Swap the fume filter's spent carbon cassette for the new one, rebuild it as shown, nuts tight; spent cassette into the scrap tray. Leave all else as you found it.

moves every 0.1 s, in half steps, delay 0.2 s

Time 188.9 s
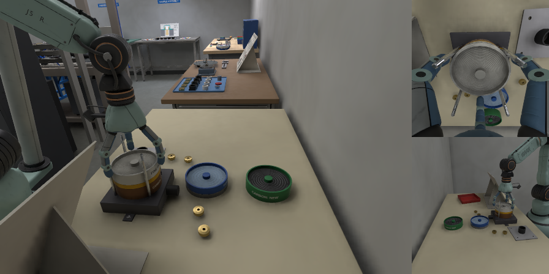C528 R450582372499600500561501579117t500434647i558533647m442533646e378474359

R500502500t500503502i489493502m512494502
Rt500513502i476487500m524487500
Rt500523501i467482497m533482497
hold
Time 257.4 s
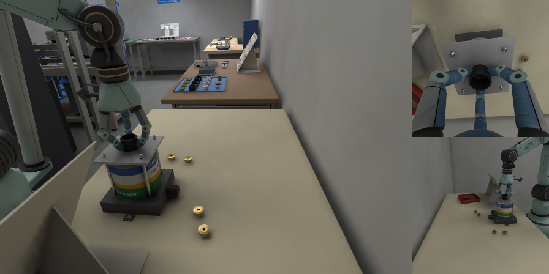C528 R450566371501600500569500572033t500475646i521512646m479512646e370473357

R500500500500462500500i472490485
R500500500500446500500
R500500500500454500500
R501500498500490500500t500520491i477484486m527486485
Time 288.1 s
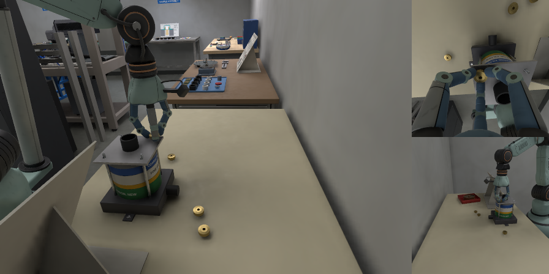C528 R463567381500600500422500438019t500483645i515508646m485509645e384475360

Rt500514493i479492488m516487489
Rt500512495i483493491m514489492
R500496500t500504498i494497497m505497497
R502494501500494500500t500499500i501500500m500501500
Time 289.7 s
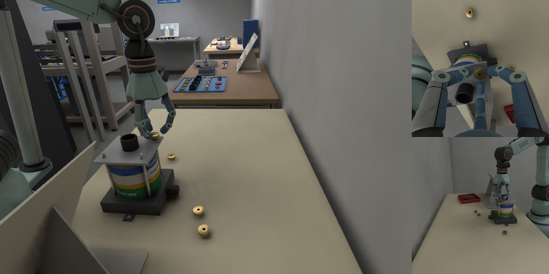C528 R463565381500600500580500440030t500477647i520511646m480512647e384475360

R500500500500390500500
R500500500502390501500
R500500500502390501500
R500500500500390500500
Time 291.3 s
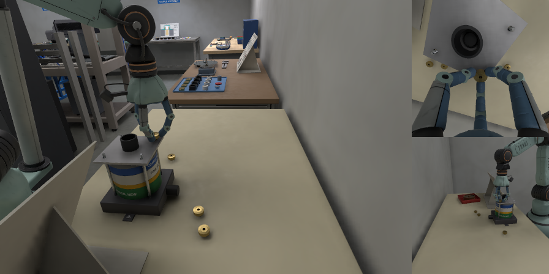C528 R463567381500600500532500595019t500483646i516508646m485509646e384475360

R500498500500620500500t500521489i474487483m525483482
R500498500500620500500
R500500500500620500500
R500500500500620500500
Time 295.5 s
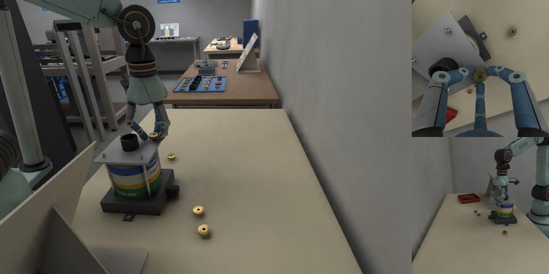C528 R463566381500600500584500555030t500477647i520511647m480511646e384475360

R500500500502382501500
R500500500502384501500
R500500500500382500500
R500500500500384500500
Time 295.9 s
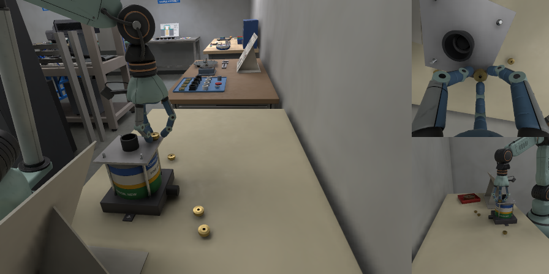C528 R463566381500600500512500599030t500477647i520511647m480511646e384475360

R500500500500392500500t500506500i495497500m504498501
R500502500500430500500
R498504499t500505500i495497500m504498500
R498504499500508500500t500505498i494497497m505497497
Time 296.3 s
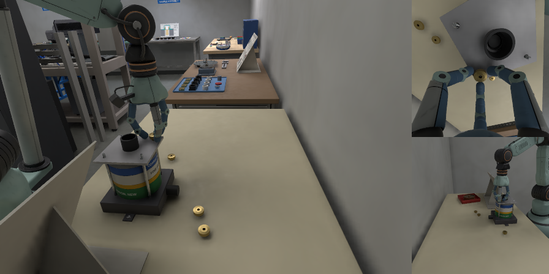C528 R463566381500600500437500577026t500480647i518510647m481511647e384475360

R500502500500530500500t500512494i486492492m514492492
R500502500500566500500t500515492i482489488m518490489
R500500500500600500500t500513493i483491490m516490491
R500500500500616500500t500514493i481491490m516488491
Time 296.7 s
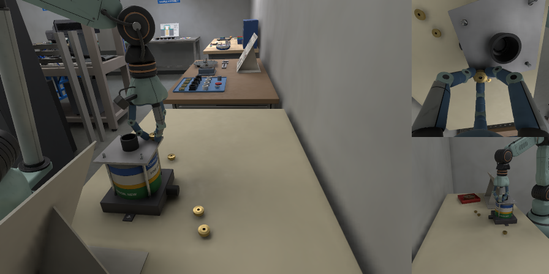C528 R463567381500600500446500584020t500483646i516508646m484510646e385475360

R500500500500616500500t500517491i477490487m519486488
R500500500498618499500i477490486m518486488
R500500500498612499500
R500498500500572500500m517485488
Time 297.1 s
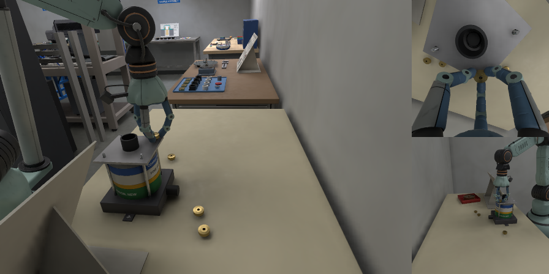C528 R463567381500600500527500596019t500483646i516507646m486511646e384475360

Rt500518490i475491485m518483487
Rt500520489i471490483m520481485
R499500502500502500500t500523487i468489479m522479482
Rt500524486i467488478m523479481
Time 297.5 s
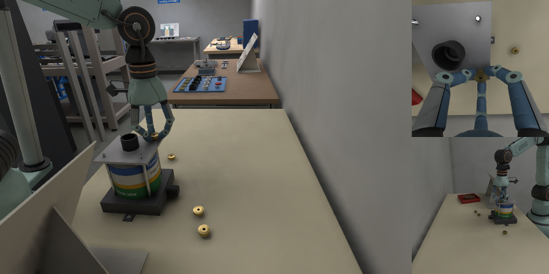C528 R463567381500600500564500577019t500483646i517506646m487511645e385475360

Rt500523486i468489478
R500498500500508500500m523479481
R500498500500544500500i468489479
R500498500500582500500t500524486i467488477m524477480
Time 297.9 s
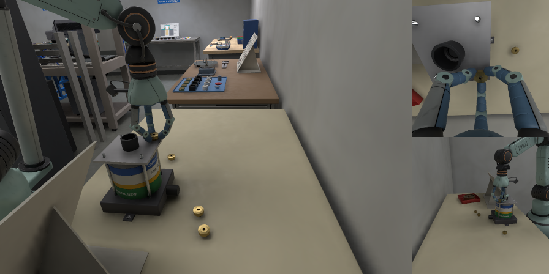C528 R463567381500600500565500576019t500483646i516507646m486511645e385475360

R500498500498602499500t500525485i466488476m524477479
R500498500498600499500
R500498500500564500500
R500498500500524500500i465489476m523475479
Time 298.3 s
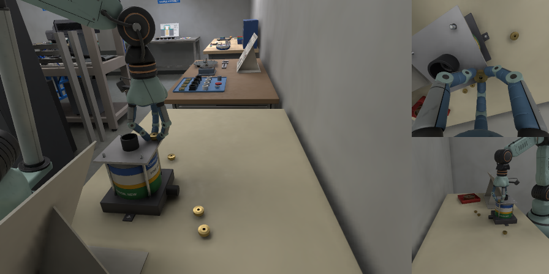C528 R463567381500600500596500527019t500483646i517507646m486511645e384475360

hold
Ri465492477m523473478
R501498498500508500500
R501498498500544500500t501524486i466493478m522472479
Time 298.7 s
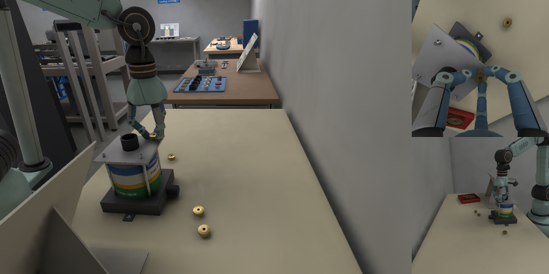C528 R463567382500600500600500509018t500483646i516505645m486512646e384475360

R501498498500582500500
R501498496500602500500t501524486i466496479m521470479
R501498496498600499500t501523486i466499480m519468479
R499498497498566499500t501523487i466501481m518467480
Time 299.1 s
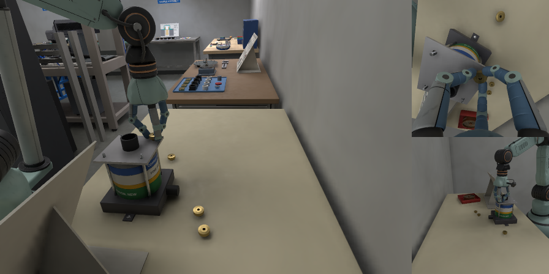C528 R463567382500600500595500469018t500483646i516502645m488514645e385475360

Rt501522487i465505481m519470480
hold
Rt501522487i468504482m519469479
R497500493500506500500
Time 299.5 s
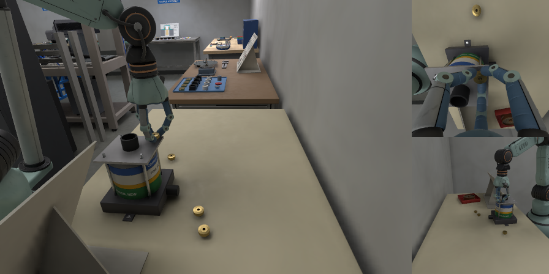C528 R463567382500600500577500436018t500484646i514503645m485512646e385475360

R497500493500532500500t501522488i469503483m519468479
R496500495500552500500t501523487i468502482m520467478
R496500495500540500500t501523486m520467477
Rt501523486i468503482
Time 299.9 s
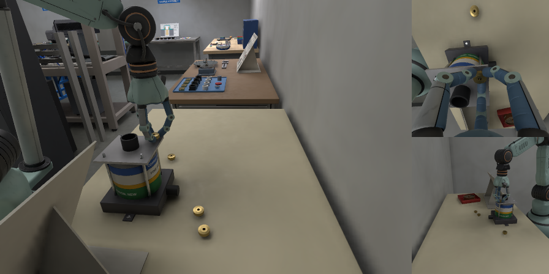C528 R463567382500600500567500426018t500483646i514505645m484512646e385475360

R496500495499506502500t501523487
hold
hold
hold
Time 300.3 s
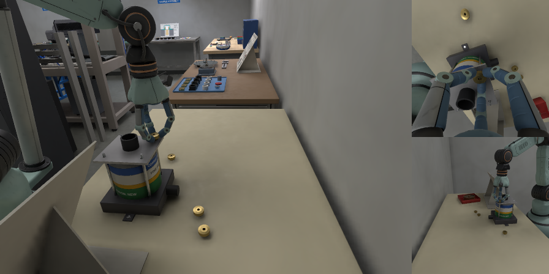C528 R464567382500600500558500418018t500483646i513506645m484512646e385475360

Rt501523487i469503483
R493500496500498500500t501518490i476499487m519475483
R493498496500486500500t500506497i492499497m507492496
R497496498502474501500t500500499i512490504m498502501
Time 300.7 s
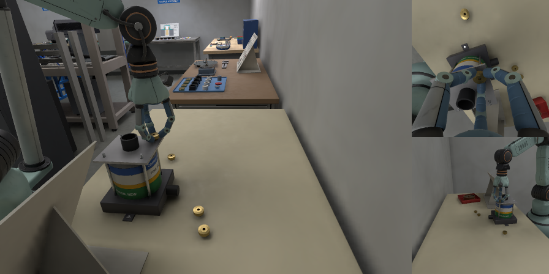C528 R464567382500600500558500418019t500482646i507515644m484511646e385475360

R497494501501480503500t500499500i519494507m495503501
R499488502500490500500t500498499i520495506m494504500
R501472506500484500500m496503500
R501454513500466500500t500497499i514496502m497502500
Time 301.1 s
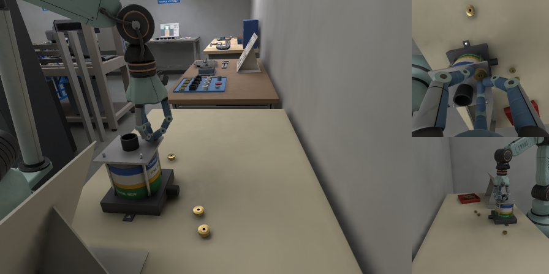C528 R463566381500600500568500426022t500479646i502515641m483512646e384475359

R503454533500438500500t500497500i508501501m498500500
R507466559500414500500t500497501i506502501m498500500
R510492588500402500500m498499500
R510520602502402501500i502501501
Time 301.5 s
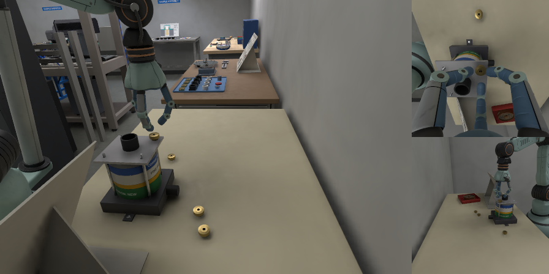C528 R463557386500600500589500454032t500476646i520511645m479514646e384475359

R509552596502402501500t500499500i501501501
R506576578502402501500
R504594555502402501500
R503606535502402501500
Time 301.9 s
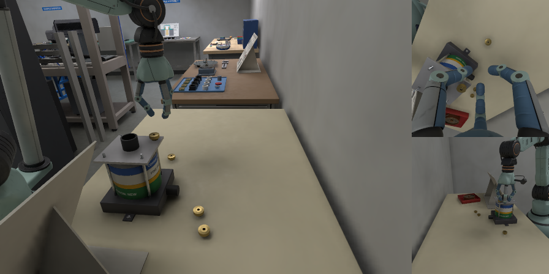C528 R465564406500600499597500526036t500474646i523512647m477513646e395478366

R501608517503402499500
R500604507503404499500
R500590500503408499500
R500572500502416501500
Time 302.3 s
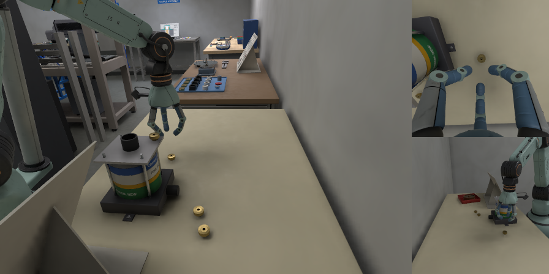C528 R466586413500600500554500584036t500474646i523513647m477513646e404482372

R498538499500450500500
R500512500501482498500
hold
hold
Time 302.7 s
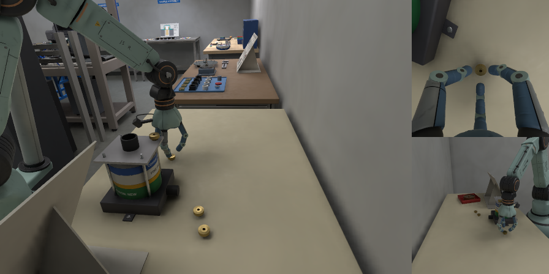C528 R466598413500600500508500600036t500474646i523513647m477513646e408484374

R500512500
R500524500
R500526500
R500520500t500504500i495498500m504498500
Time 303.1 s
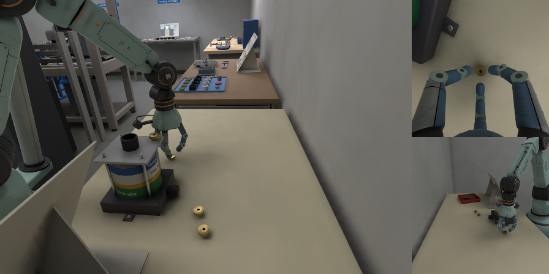C528 R466600413500600500508500600036t500474646i523513647m477513646e410485375

R500514500
R500508500t500504500i495497500m504498500
R500504500t500504500i496498500m504498500
Rt500502499i497498498m503498499
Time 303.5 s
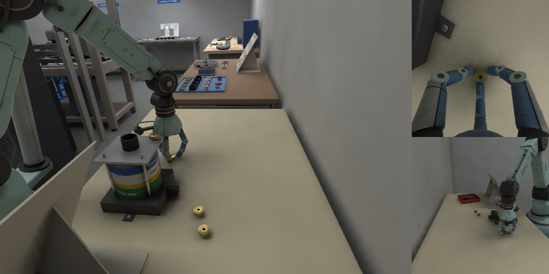C528 R466604413500600500508500600029t500477646i519511647m480511646e411486376

Rt500509497i487493494m512493495
Rt500517492i478487487m521488488
Rt500522488i473484481m527485481
Ri474485482m526486482
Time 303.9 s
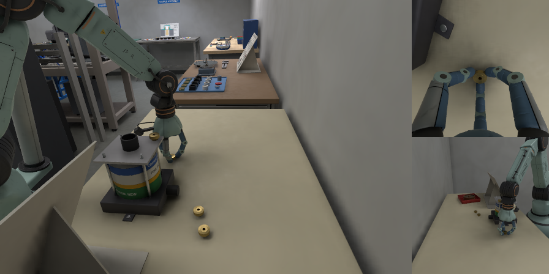C528 R466604413500600500508500600021t500481646i515509645m484509646e411486376

hold
Rt500520489
R500494500500498500500
R500474500500490500500
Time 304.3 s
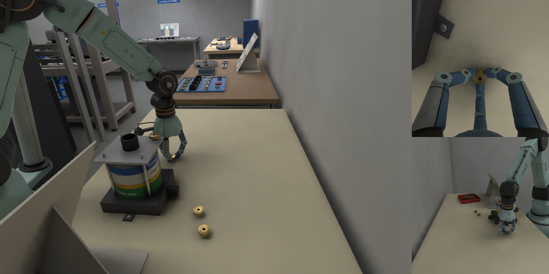C528 R466604413500600500508500600019t500482645i514509645m484509645e411486376

R500446500500478500500
R500420500500456500500
R498402499500438500500
R495392497499430502500
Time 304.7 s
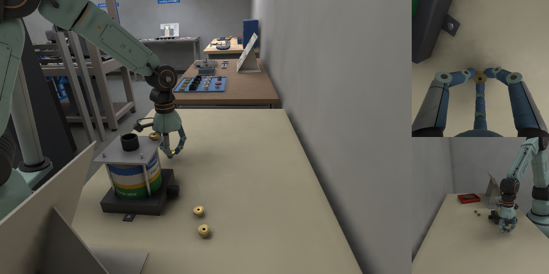C528 R466596413500600500496500600019t500482645i514509645m484509645e406483373

R490392489499430502500
R480396475500430500500
R467402462500428500500
R452416445499428502500
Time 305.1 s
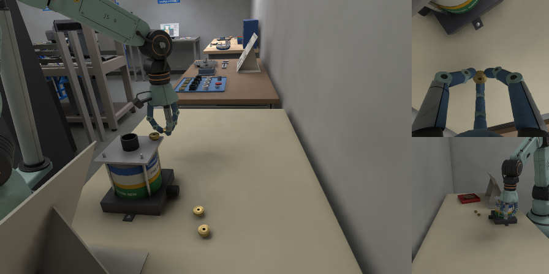C528 R464573412500600500447500585019t500482645i514509645m484509645e395478366

R439436429499428502500
R431462419499430502500
R429484418499428502500
R439500429499428502500
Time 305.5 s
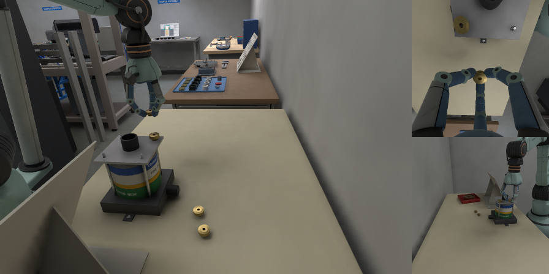C528 R453557399501600500411501546019t500482645i514509645m484509645e377474355

R454512446499430502500
R471532467499436502500
R487544484499448502500
R496530495500470500500
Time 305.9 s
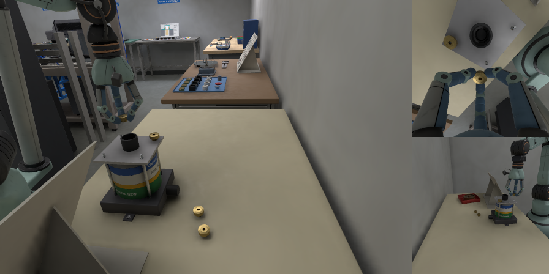C528 R441558385501600501400501495019t500482645i514509645m484509645e364474351

hold
R500502500
hold
hold
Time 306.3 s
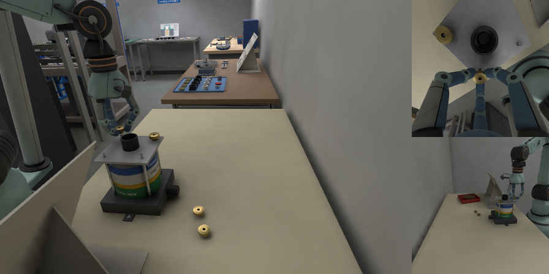C528 R440563384500600501403500476019t500482645i514509645m484509645e365474351

R501502498
R501506498
R501510498
R500512500i475484482
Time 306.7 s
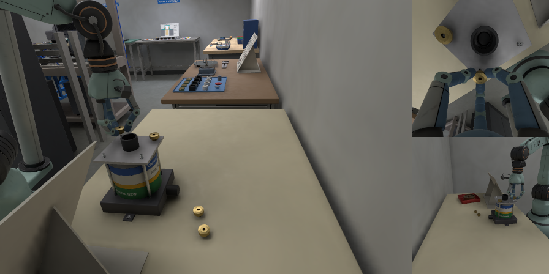C528 R440564384500600500403500476019t500482645i514509645m484509645e365474352

R498514499
R498512499
R500506500
hold
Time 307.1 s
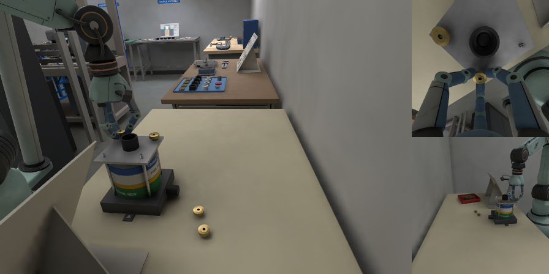C528 R440566384500600501403500476019t500482645i514508645m484509645e366474352

hold
R501502498499550502500
R501500498497600501500
R501500498498618499500
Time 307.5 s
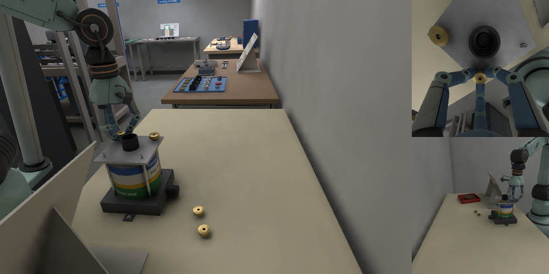C528 R440567384500600500400500490019t500482645i514508645m485509645e366474352

R501500498498620499500
R501500498500620500500
R501500498500622500500
R501500498500622500500
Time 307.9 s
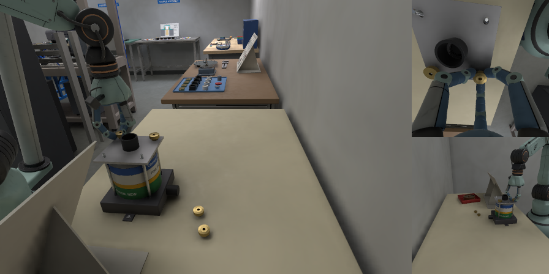C528 R440567384500600500429500570019t500483645i515508645m485510645e366474352

R501500498498622499500
R501500498498622499500
R501500498500622500500
R502500497500620500500
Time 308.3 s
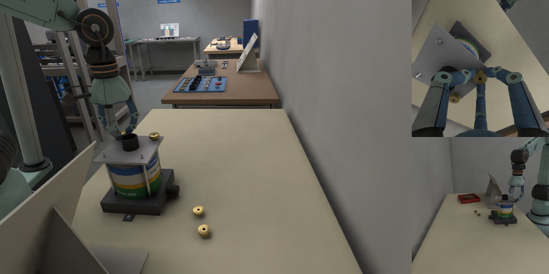C528 R440567384500600500512500599019t500483645i515508645m485510645e366474352

R502500497500622500500
R499500497500620500500i473486481m523483483
R499500497500622500500
R499500497498620499500
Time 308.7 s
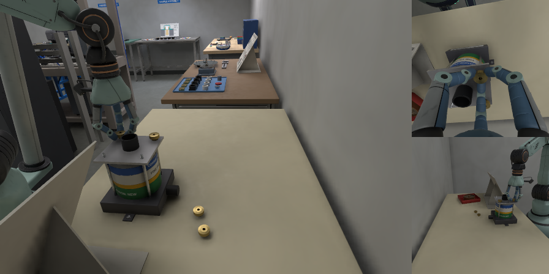C528 R440567384500600500585500553019t500483645i516507646m486510645e366474352

R499500497498622499500
R499502497500624500500i471488481m521482483
R499502497502620501500
R499500497500622500500
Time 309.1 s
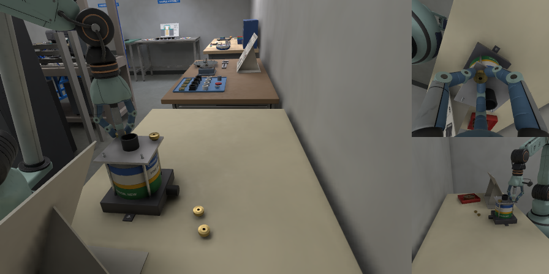C528 R440567384500600499594500467019t500482645i516508645m486509645e366474352

R499500497500624500500
R499500497500620500500
R499500497500622500500
R499500497498622499500
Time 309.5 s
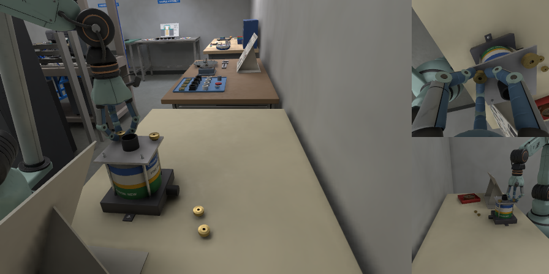C528 R440567384500600500533500406019t500482645i515509645m485508645e366474352

R498500499498622499500i474486482m524485484
R498500499500620500500
R499502497500614500500
R501502498502574501500
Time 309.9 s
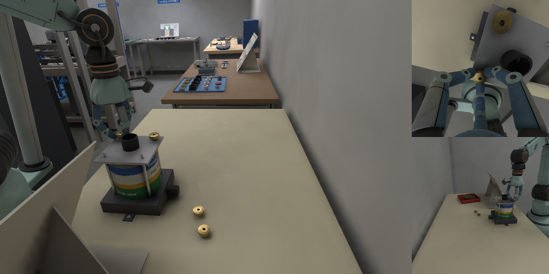C528 R440567384501600500448500415019t500482645i515508646m485509645e366474352

hold
R500500500500504500500m526486483
hold
hold
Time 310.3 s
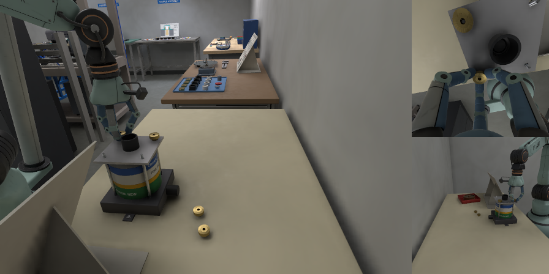C528 R440567384500600500423500436019t500482645i513509645m484508645e366474352

hold
R499492502t500516492i481488488m520489488
R498484503500492500500t500505498i493496497m507496497
R498484503500450500500t500499500i500501500m499500500
R499484502502406501500t500498500i501501499m498501500
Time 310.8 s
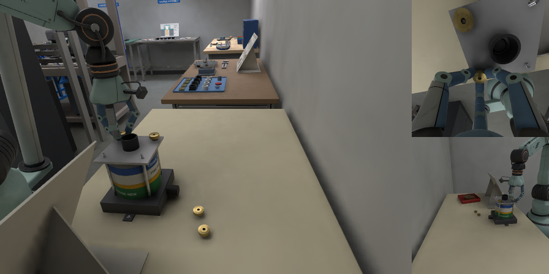C528 R440566384500600500425500434020t500482645i514509646m484508646e366474352

R500490500502384501500
R500496500500382500500
R500500500500378500500t500501500
R500500500502378501500t500499500i503501500m499502500
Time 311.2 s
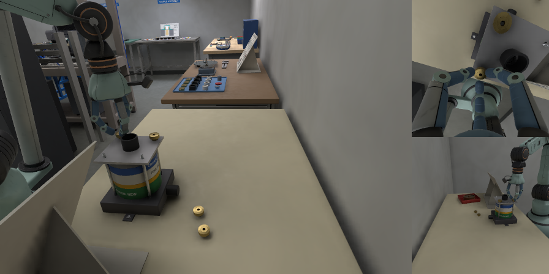C528 R440564384500600500492500400023t500480645i515511645m482509646e365474351

R500502500502382501500t500498501i504501501m498502501
R500500500500382500500t500497501i504501501m498502501
R500500500500380500500
R500500500502378501500
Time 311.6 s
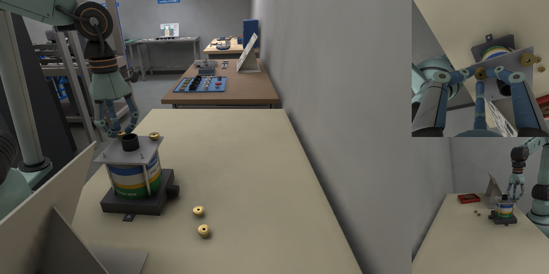C528 R440564384500600500573500432028t500478646i518511646m480510646e365474351

R500500500502380501500m500501500
R500500500500380500500t500499500
R500500500500380500500i501500500
R500502500500378500500
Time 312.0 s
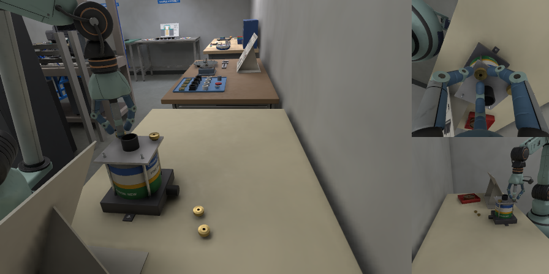C528 R440564384500600500599500515030t500477646i519511646m480511647e365474351

R500508500502378501500
R500512500502382501500
R500508500500380500500
R500504500500380500500
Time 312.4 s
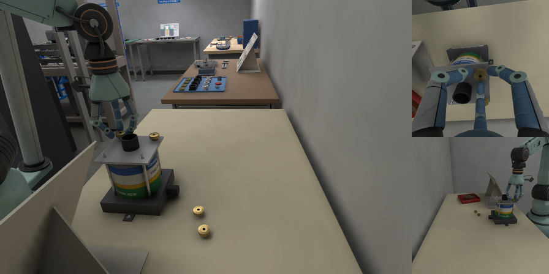C528 R440565384500600500550500587031t500476646i520511646m480512647e365474352

R500500500500382500500
R500500500500380500500
R500500500500380500500
R500500500502380501500
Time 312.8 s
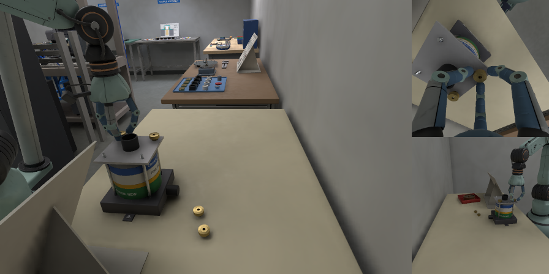C528 R440566384500600500463500593031t500476646i520511646m480512647e366474352

R500500500502380501500
R500500500500382500500
R498500499500380500500
R500500500500388500500t500504500i497498500m504497500
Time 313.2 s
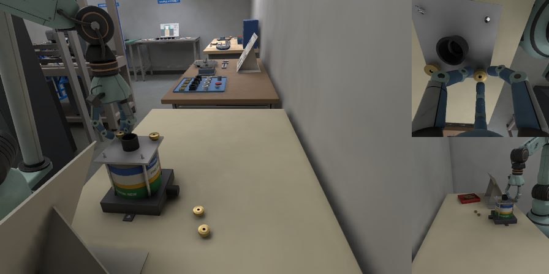C528 R440566384500600500404500530031t500476646i520511646m480512647e366474352

R501502498501430498500
R501504498500476500500t500504500i496498500m505497500
R500504500500496500500t500504500i496498500
R500502500t500503499i496498499m506497498
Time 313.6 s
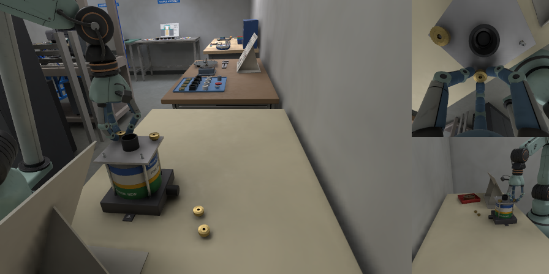C528 R440566384500600500403500476024t500480646i517510646m483509647e366474352

Rt500509496i489494494m513493493
Rt500515492i482489489m521488487
R500500500500502500500t500515492i482489489m521488487
R500500500500512500500
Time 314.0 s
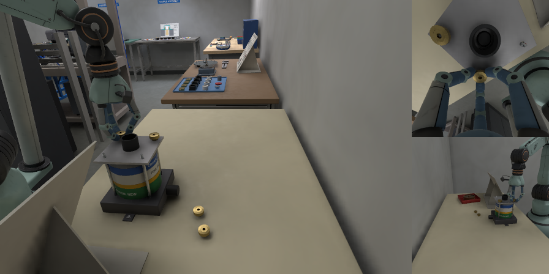C528 R440566384500600500403500476020t500482646i515509646m485509646e366474352

R501500498500528500500
R501500498500564500500i482491490m519488488
R501500498500598500500t500515492i481490488m521487486
R501498498500616500500t500517491i478489486m523485484
